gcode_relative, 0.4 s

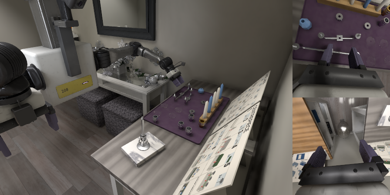R 500 -340 332, 0 0 -100, 0 100 0, 94. L 430 575 119, 70 0 -71, 0 -100 0, 46. Base. Camera 905 -400 593, -55 68 -48, 79 62 -2

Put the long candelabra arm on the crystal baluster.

T2 G91 G1 X-5.9 Y36.2 Z-42.3
